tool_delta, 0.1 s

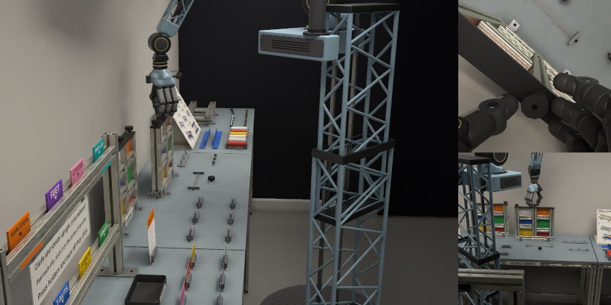R -278 514 2347, 1 100 1, 59 1 -81, 38, tips 0 -31 176, 30 29 178, 0 30 178, -30 29 178. Base. Camera 1621, 0 28 96, 100 -1 0

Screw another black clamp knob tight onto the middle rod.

R500499500500499466491t500505500i500494500m500494500r500494500 B500500500
